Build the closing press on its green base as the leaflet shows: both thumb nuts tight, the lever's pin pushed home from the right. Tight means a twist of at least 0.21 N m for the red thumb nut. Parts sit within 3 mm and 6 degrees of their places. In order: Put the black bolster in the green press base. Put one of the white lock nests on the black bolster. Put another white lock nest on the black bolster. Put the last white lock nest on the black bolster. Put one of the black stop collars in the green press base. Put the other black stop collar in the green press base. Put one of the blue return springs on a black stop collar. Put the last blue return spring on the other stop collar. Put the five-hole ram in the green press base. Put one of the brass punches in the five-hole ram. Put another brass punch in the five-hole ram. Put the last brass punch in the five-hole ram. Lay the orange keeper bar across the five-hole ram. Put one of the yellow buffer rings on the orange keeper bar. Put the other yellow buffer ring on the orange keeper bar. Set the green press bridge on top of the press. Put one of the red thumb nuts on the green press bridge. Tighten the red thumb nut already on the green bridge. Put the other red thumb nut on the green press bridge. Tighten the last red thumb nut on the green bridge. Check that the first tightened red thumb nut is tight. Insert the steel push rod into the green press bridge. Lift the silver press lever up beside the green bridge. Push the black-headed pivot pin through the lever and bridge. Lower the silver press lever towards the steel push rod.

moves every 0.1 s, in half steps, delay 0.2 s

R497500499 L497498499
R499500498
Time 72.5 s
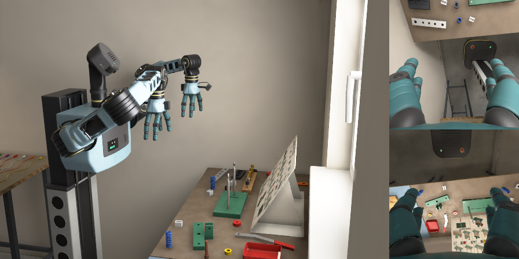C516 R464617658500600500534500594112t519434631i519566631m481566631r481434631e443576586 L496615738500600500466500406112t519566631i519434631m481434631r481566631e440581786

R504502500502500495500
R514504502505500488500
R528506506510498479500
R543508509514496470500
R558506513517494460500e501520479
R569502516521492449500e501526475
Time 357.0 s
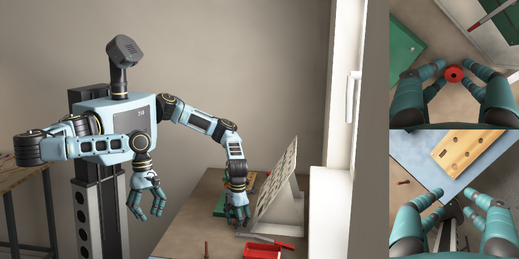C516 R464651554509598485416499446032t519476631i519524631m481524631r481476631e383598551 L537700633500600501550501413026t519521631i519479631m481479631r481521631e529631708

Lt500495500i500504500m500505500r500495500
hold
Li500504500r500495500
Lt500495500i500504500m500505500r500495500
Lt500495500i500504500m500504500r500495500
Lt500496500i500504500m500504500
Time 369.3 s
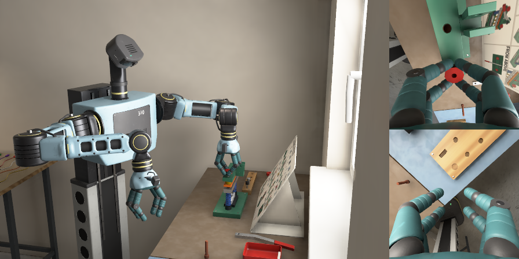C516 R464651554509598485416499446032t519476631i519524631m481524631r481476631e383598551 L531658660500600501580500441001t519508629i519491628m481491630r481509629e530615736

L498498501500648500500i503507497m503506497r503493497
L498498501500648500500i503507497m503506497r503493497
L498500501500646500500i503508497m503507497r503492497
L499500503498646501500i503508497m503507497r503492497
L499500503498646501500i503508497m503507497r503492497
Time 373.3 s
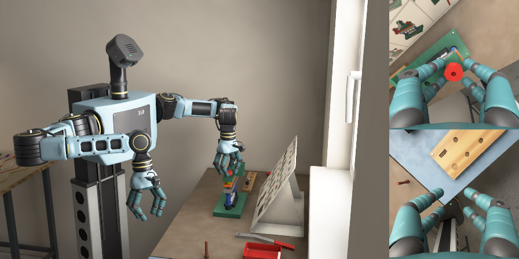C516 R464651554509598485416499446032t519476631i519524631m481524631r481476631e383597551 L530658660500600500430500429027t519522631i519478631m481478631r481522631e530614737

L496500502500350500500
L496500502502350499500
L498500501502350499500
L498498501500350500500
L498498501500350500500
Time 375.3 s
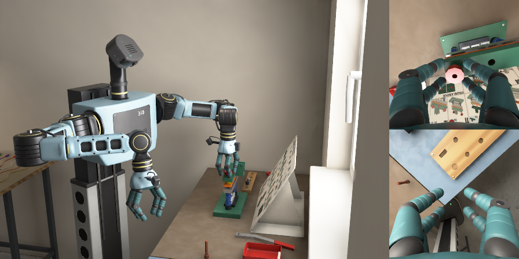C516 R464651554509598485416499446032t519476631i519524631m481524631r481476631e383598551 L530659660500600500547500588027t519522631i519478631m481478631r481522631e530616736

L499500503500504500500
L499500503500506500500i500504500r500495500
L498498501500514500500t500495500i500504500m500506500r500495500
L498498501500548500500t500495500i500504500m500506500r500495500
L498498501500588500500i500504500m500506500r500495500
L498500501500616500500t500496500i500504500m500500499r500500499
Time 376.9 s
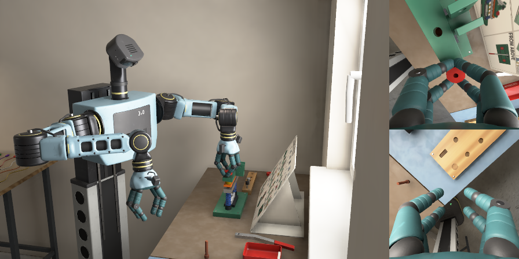C516 R464651555509598485416499446032t519476631i519524631m481524631r481476631e383598551 L530659661500600501572500431000t520506629i519493628m481493629r481512630e530614736

L495496498500640500500m500514494r500483493
L495496498500640500500t498495498i500509496r500484493
L493496499500640500500m500514493
L493496499498640501500m500514493
L491496500498640501500t499496498i500508496m500513494r500486494
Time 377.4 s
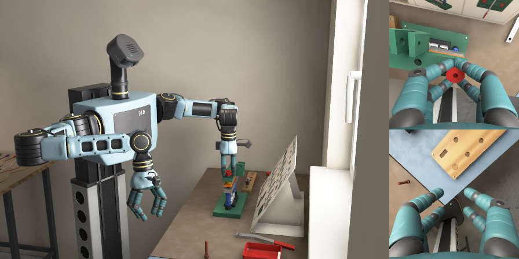C516 R464651555509598485416499446032t519476631i519524631m481524631r481476631e383598551 L531659661500600501483501401000t520506629i519493629m481492630r481512631e530614736

L491496500498638501500m500512494e501492502
L491496500500638500500t498497499i500507497m500512495r500487495
L491496500500640500500i500507497m500511495r500488495
L490496503500640500500
L490498503498640501500t499498499i500506497m500511495r500489495
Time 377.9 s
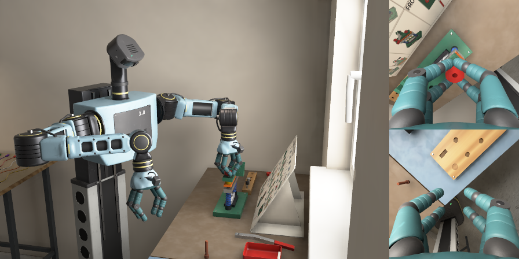C516 R464651554509599485416499446032t519476631i519524631m481524631r481476631e383598551 L531659660500600500409501458000t520506629i519492629m481491631r481512631e530613736

L493498504498640501500t499499499m500511495r500490496
L493496504498638501500i500505498m500510496r500491497
L493496504501638502500t499500500r500492497
L493498504501638502500
L493498504501632502500r500491496
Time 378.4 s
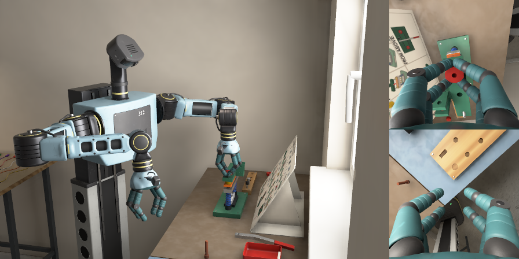C516 R464651554509599485416499446032t519476631i519524631m481524631r481476631e383598551 L531659660501600499414501552000t520505629i519491629m481490631r481512631e530613737

L493498504500596500500
L494498505500556500500
Li500504499m500509497r500492497
Lt499500500
Lr500493497
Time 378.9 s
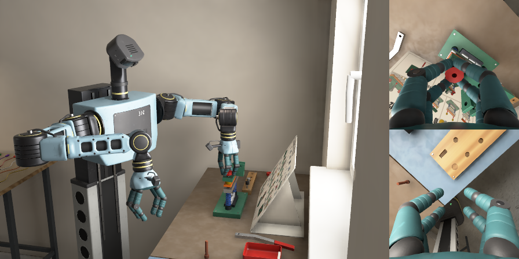C516 R464651554509599485416499446032t519476631i519524631m481524631r481476631e383598551 L531659660500600499469501595000t520505629i519491629m481489631r481512631e530613737

Lt499501500i500504499m500508497
Li500503499
L496498502500500500500r500494497
hold
hold
L497498504
L498498501500500500500
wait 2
L497498504
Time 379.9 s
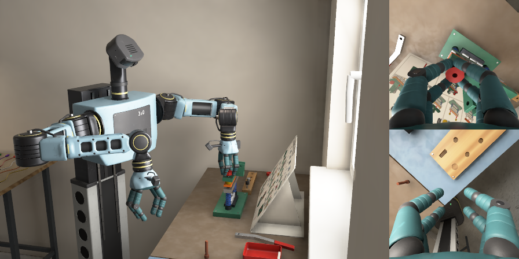C516 R464651554509598485416499446032t519476631i519524631m481524631r481476631e383598551 L531659660501600499471501596000t520506629i519491630m481490631r481513631e530613737

L498498501500500500500
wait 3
L496498505500496500500t499500500m500506497
L495498507501494502500t499503500i500499499m500502498r500496498
L495498507501492502500t499510502i500492501m500495500r500503500
L494496505501486502500t499514502i500488502m500489500r500508500
L494496505500452500500t499515502i500487502m500489500r500509500
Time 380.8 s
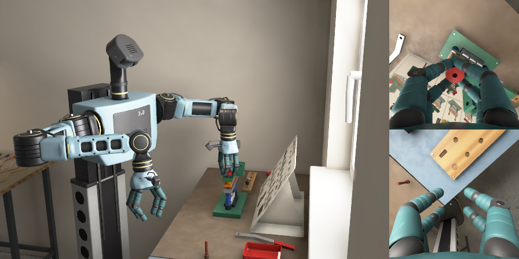C516 R464651554509599485416499446032t519476631i519524631m481524631r481476631e383598551 L531659660500600499469501595000t520507629i519491629m481489631r481513631e530613737

L495498503500412500500i500490501m500489500r500509500
L498500501500380500500t499503500i500495500r500504500
L500500500500362500500i500499500m500498500
L500500500500354500500m500501500
L498500501500350500500
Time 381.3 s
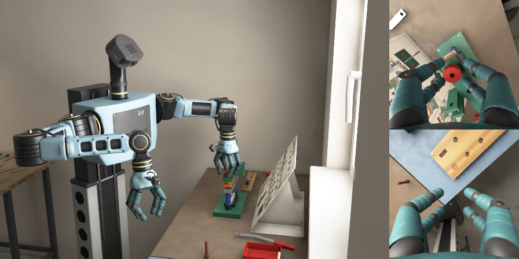C516 R464651554509598485416499446032t519476631i519524631m481524631r481476631e383598551 L530659661500600499428500569029t519523631i519477631m481476631r481523631e530613737

L498500501500350500500
L498498501500350500500
L498498501500350500500e501500497
L498500501500350500500
L499500503500350500500
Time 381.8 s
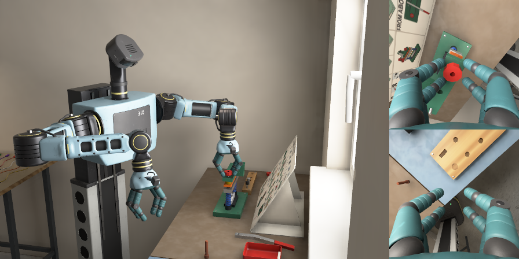C516 R464651554509598485416499446032t519476631i519524631m481524631r481476631e383598551 L530659660500600500407500462028t518522631i519478631m481478631r481523631e530615736

L499500503500350500500
L499500503502350499500
L498500501502350499500
L498498501502350499500
L498498501499350498500e501498497
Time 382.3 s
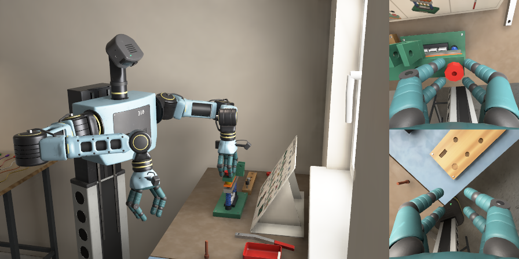C516 R464651554509598485416499446032t519476631i519524631m481524631r481476631e383597551 L530659661500600500477500403028t518522631i519478631m481478631r481523631e530615736

L498498501500350500500
L498500501500350500500
L498500501500350500500
L498500501500350500500
L498500501500350500500
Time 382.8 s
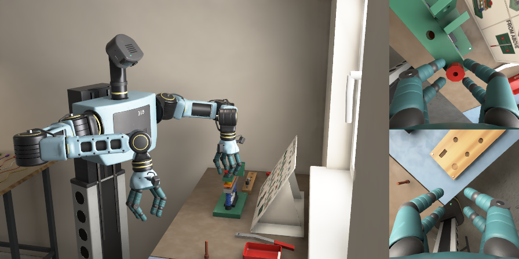C516 R464651554509598485416499446032t519476631i519524631m481524631r481476631e383597551 L530659660500600500580500439028t518522631i519478631m481478631r481523631e530615736

L498500501500350500500
L498498501500350500500
L499498503500350500500
L499500503500350500500
L499500503500356500500e500502500
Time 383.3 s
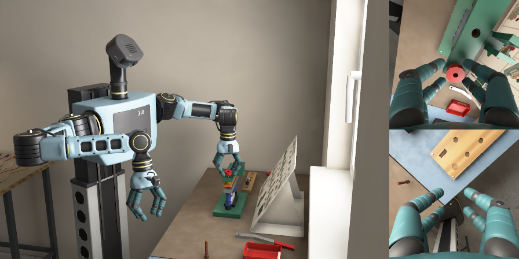C516 R464651554509598485416499446032t519476631i519524631m481524631r481476631e383597551 L530659660500600500596500529028t518522631i519478631m481478631r481523631e530617736

L498500501500396500500
L498498501500442500500
L498498501500476500500
hold
hold
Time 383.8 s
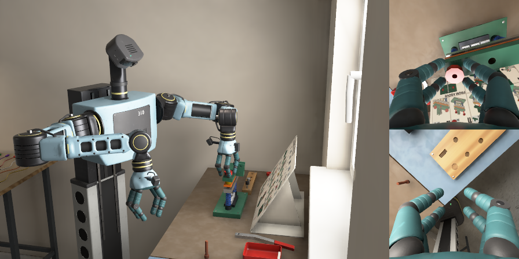C516 R464651554509598485416499446032t519476631i519524631m481524631r481476631e383598551 L530659660500600500549500587028t518522631i519478631m481478631r481523631e530617736

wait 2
L499500503500502500500t500495500i500505500m500504500r500495500
L499500503500504500500
L498500501500506500500t500495500i500505500m500504500
L498498501500512500500t500495500i500505500m500504500r500495500
L498498501500548500500t500495500i500505500m500504500r500496500
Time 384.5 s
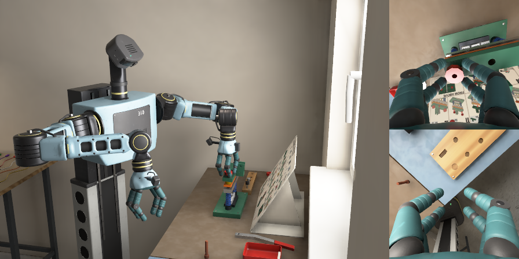C516 R464651554509598485416499446032t519476631i519524631m481524631r481476631e383598551 L530659661500600500549500587020t518518631i519482631m481481631r481519631e530617736

L498498501500588500500t500495500i500505500m500504500r500496500
L498500501500618500500t500495500i500505500m500504500r500501500
L496500502500630500500m500504500
L496500502500636500500t500497499i500504498m500503499r500495498
L498500501500638500500t500493497i500511495m500511496r500485495
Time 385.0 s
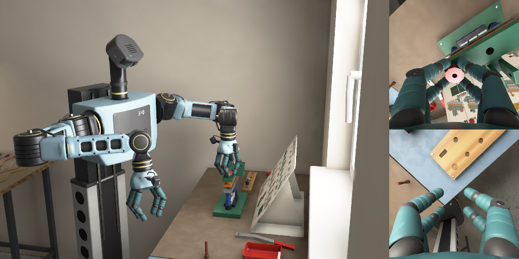C516 R464651554509598485416499446032t519476631i519524631m481524631r481476631e383598551 L530659660500600500584500555006t518511631i519488631m481486631r481517631e530617736

L500500500500638500500t500489494i500518491m500517492r500477491
L497498499500638500500m500517492r500478491e503490501
L496498500500638500500i500513493r500481491
L496496500500640500500t500493497i500511494m500514493r500482492
L495496498500640500500i500510494
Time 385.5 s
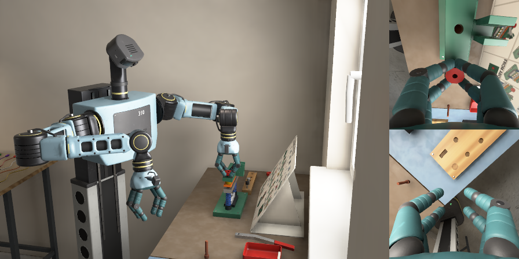C516 R464651555509598485416499446032t519476631i519524631m481524631r481476631e383598551 L531659661500600500596501472000t519506629i519495628m481489630r481514631e530616736

L495496498500640500500t499494497m500514493
L495496498500638500500
L493496499500638500500i500510495m500513494
L493496499498640501500r500483492
L491496500498640501500r500482492
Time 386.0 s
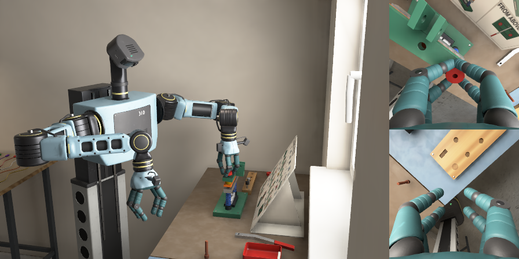C516 R464651555509598485416499446032t519476631i519524631m481524631r481476631e383598551 L531659661500600501531501405000t519505629i519495628m481490629r481514631e530615736

L491496500498640501500
L491496500499640498500
L489496501499640498500
L490496503500638500500
L490496503500638500500e502490499
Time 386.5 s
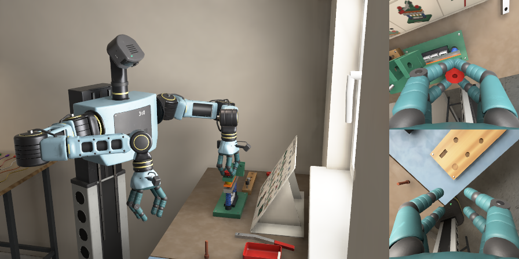C516 R464651554509599485416499446032t519476631i519524631m481524631r481476631e383598551 L531659660500600500439500421000t519505628i519495628m481489630r481514630e530615736

L491496505500638500500
L491496505500640500500
L494496505500640500500
L494496505500640500500
L494496505501638502500
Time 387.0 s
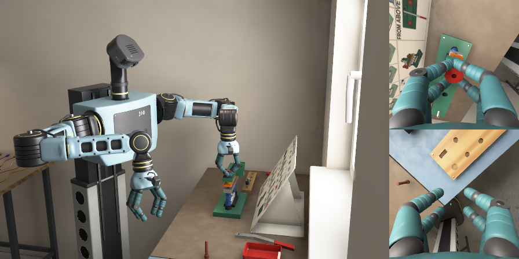C516 R464651554509599485416499446032t519476631i519524631m481524631r481476631e382598551 L531659660501600500401501515000t519504628i519494629m481487630r481512630e530614737

L496496505501638502500
L496496505501632502500t499496498r500485493
L496496505500596500500
L496496505500554500500
hold
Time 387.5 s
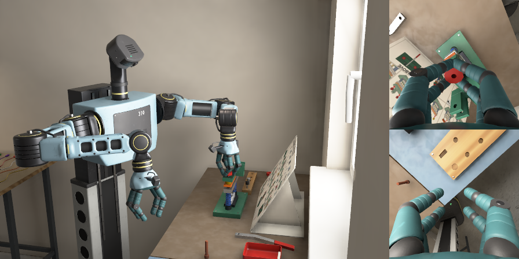C516 R464651554509599485416499446032t519476631i519524631m481524631r481476631e383598551 L530659660500600500448500585000t519504628i519494629m481487630r481512630e530614737

Lm500515493
hold
hold
L496498502
hold
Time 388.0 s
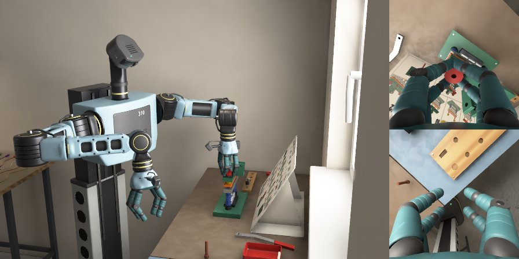C516 R464651554509598485416499446032t519476631i519524631m481524631r481476631e383598551 L530659660500600500469500595000t519504628i519494629m481487630r481513630e530614737

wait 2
L497496504500498500500t500497499i500509495m500514494r500486494
L497496504500496500500t500504501i500501499m500506497r500494497
L497496504500494500500t500514503i500489502m500496500r500504500
L497496504500486500500t499518503i500483503m500491501r500509501
L497496504498452501500t499517502i500483502m500491501r500510501
L498498501500412500500t500509501i500485502m500492501
L498500501500380500500t500502500i500495500m500496500r500503500
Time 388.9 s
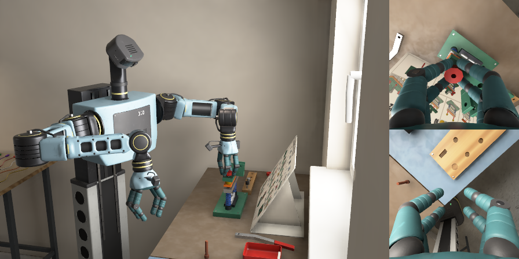C516 R464651554509598485416499446032t519476631i519524631m481524631r481476631e383598551 L530659661500600500464500593018t519518631i519484631m481482631r481517631e530614737

L498500501500362500500t500499500i500500499m500499500
L498500501500354500500i500502500m500501500
L498498501499352498500i500502500
L499498503499350498500t500499500
L499498503500350500500
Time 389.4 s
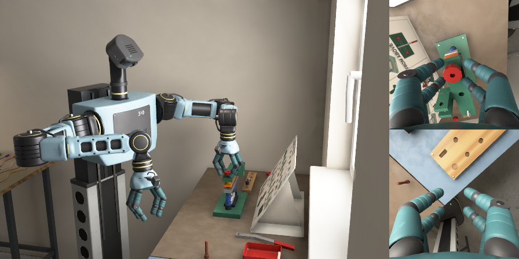C516 R464651554509599485416499446032t519476631i519524631m481524631r481476631e383598551 L530659660500600500410500544030t518523631i519477631m481477631r481522631e530614736

L498500501500350500500
L498500501500350500500e501500497
L498500501500350500500
L498498501500350500500
L498498501500350500500
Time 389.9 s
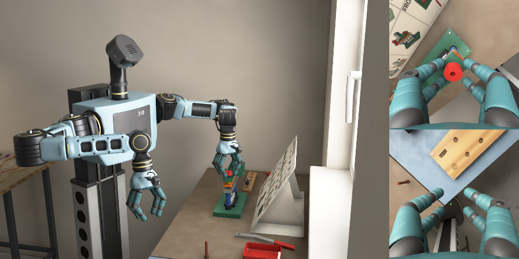C516 R464651554509598485416499446032t519476631i519524631m481524631r481476631e383598551 L530659660500600500424500435028t518522631i519478631m481478631r481522631e530615736

L498498501502350499500
L498500501502350499500
L498500501502350499500
L499500503500350500500
L499500503500350500500e500500500
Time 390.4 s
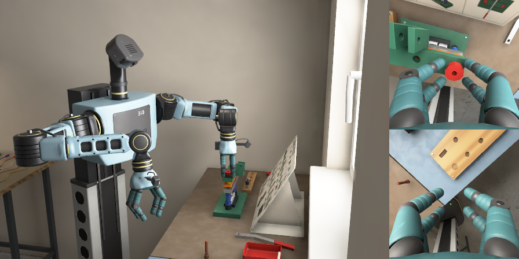C516 R464651554509598485416499446032t519476631i519524631m481524631r481476631e383598551 L530659660500600500508500400028t518522631i519478631m481478631r481522631e530616736

L499500503500350500500
L498500501500350500500
L498498501500350500500
L498498501502350499500
L498500501502350499500
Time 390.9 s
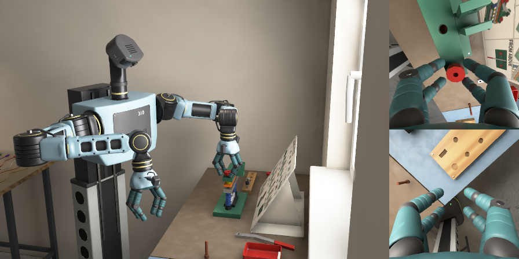C516 R464651554509598485416499446032t519476631i519524631m481524631r481476631e383598551 L530659661500600500590500457028t518522631i519478631m481478631r481522631e530616736

L498500501500350500500
L498500501500350500500
L499498503500356500500
L499500503500396500500
L499500503500440500500
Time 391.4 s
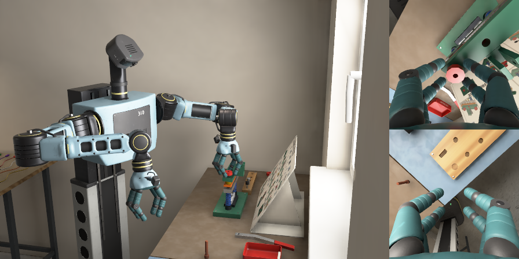C516 R464651554509598485416499446032t519476631i519524631m481524631r481476631e383598551 L530659660500600500582500557028t518522631i519478631m481478631r481522631e530618736

hold
L498498501
hold
hold
hold
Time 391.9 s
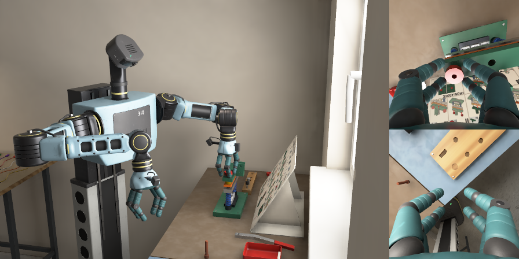C516 R464651554509598485416499446032t519476631i519524631m481524631r481476631e383598551 L530659661500600500548500588028t518522631i519478631m481478631r481522631e530618736

L498500501500504500500t500494500i500505500m500505500r500495500
hold
L498500501500506500500i500505500m500505500r500495500
L499498503500512500500t500494500i500505500m500505500r500495500
L499498503500548500500t500494500i500505500m500505500r500495500e502492504
L498498501500588500500i500505500m500505500r500500499
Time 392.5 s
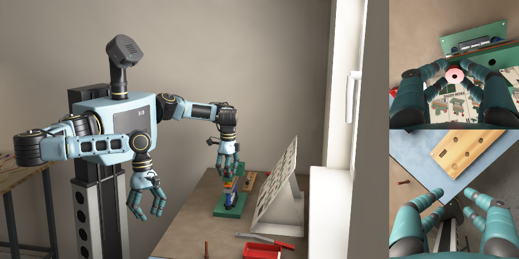C516 R464651554509598485416499446032t519476631i519524631m481524631r481476631e383598551 L530659660499600500549500587018t518517631i519482631m481482631r481518631e530618736

L498500501500618500500t500497500i500505500m500501500r500501500
L498500501500630500500t500497498i500504498m500505498r500494498
L498498501498636501500t500492496i500511495m500512495r500484495
L498498501498638501500t500488493i500518490m500520490r500476490
L496498502500638500500t500488494i500517491m500520490
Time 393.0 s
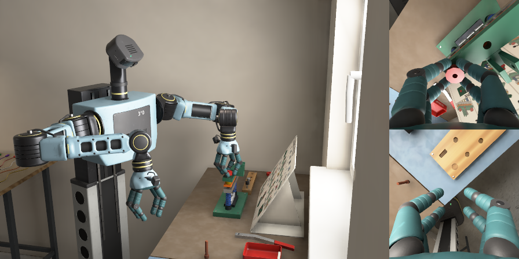C516 R464651554509598485416499446032t519476631i519524631m481524631r481476631e383598551 L530659661500600501588500547006t519510631i519488631m481487631r481517631e530617736

L496498500500638500500t499488495i500516492m500519490r500479490
L496496500500638500500
L496496500500640500500r500479490
L496496500500640500500i500514493r500480491
L496496500499640498500t499492496i500513494m500516493r500482492
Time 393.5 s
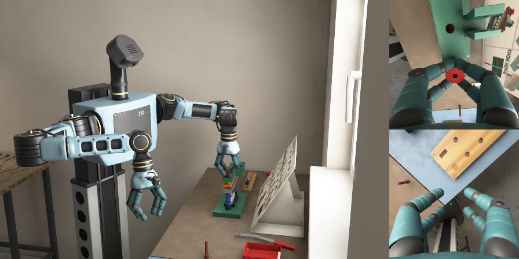C516 R464651555509598485416499446032t519476631i519524631m481524631r481476631e383598551 L531659661499600500589501454000t520506629i519493628m481491630r481512630e530617736

L493496499500638500500t499493497i500511495m500514494r500483493e503490501
L493496499500638500500t499494497i500510495m500513494r500484493
L493496499500638500500i500509496r500485494
L493496499498640501500t498495498m500512495r500486494
L491496500498640501500i500508496m500511495
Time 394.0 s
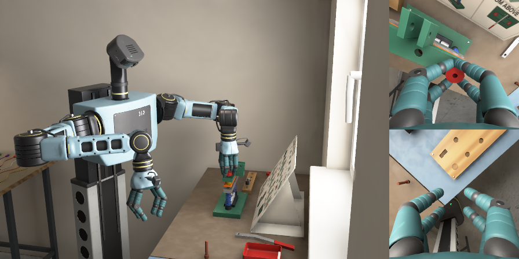C516 R464651554509598485416499446032t519476631i519524631m481524631r481476631e383598551 L531659661500600501512501401000t520505629i519493629m481490630r481512631e530616736

L491496500500640500500i500508497r500487495
L492496502500640500500t499496499i500507497m500510496r500488496
L492496502500638500500t499497499i500507497m500510496r500489496
L492496502500638500500i500506497m500509496r500490496
L493498504500638500500t498499499i500505498m500507497r500492497
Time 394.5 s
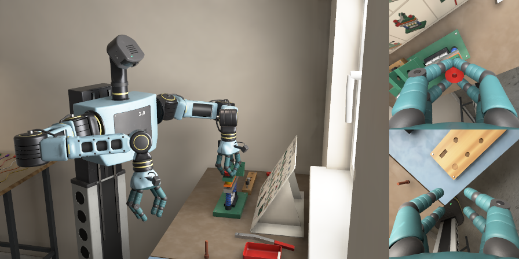C516 R464651554509599485416499446032t519476631i519524631m481524631r481476631e383598551 L531659660500600500419500442000t520505629i519492630m481489631r481512631e530615736

L493498504500640500500t498500500i500503499m500506498r500494498
L493498504500640500500t498501500i500502499m500505498r500496498
L494498505501640502500
L496498505501638502500t499501500i500502499e502492499
L496498505501638502500i500503499
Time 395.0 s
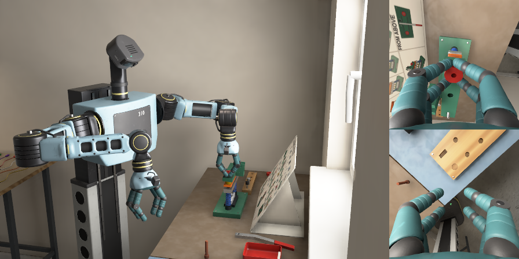C516 R464651554509599485416499446032t519476631i519524631m481524631r481476631e383598551 L531659660501600500406501534000t520505630i519490630m481487631r481512631e530615737

L497498504500632500500t499499500i500505499m500508497r500494498
L497498504500596500500t499498499i500506498m500510496r500492497
L496498502500554500500i500507498
Li500506498
Li500505498m500508497r500493497
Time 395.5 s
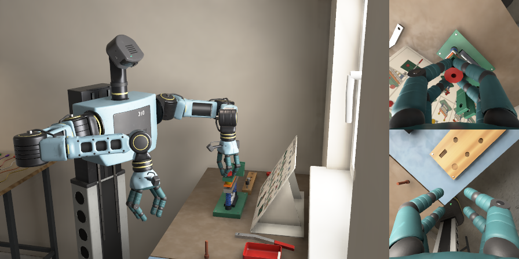C516 R464651554509598485416499446032t519476631i519524631m481524631r481476631e383598551 L530659660500600500460500592000t520505630i519491630m481487631r481512631e530614737

Lt499499499i500504498
Lt499499500r500494498
Lt499501500i500502499m500506498r500495498
L496496505500498500500t499507501i500496500m500500499r500501499
L496496505500496500500t499514501i500490501m500493500r500507500
L496498505500494500500t499515501i500488501m500491500r500509500
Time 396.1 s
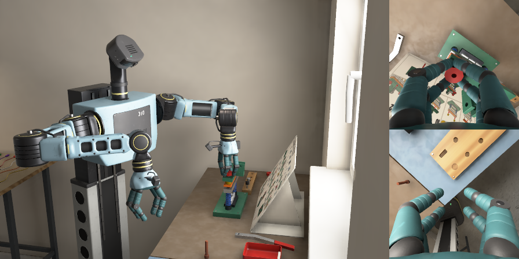C516 R464651554509598485416499446032t519476631i519524631m481524631r481476631e383598551 L531659660500600500469500595000t519506630i519491630m481487631r481512631e530614737

L496498502500470500500t500512501i500488501m500491500r500510500
L497500499500430500500t500505500i500493500m500493500r500506500
L499500498500394500500t500502500i500497500m500497500r500502500
L500500500500370500500
L499498503500358500500m500501500
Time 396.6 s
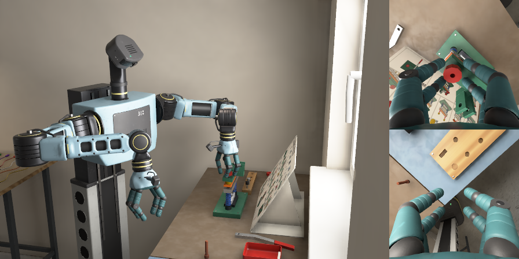C516 R464651554509598485416499446032t519476631i519524631m481524631r481476631e383598551 L530659661500600500448500586028t519522631i519478631m481477631r481522631e530614737

L499498503500352500500
L498498501500350500500
L498500501499350498500e501496497
L498500501499350498500
L499500503500350500500
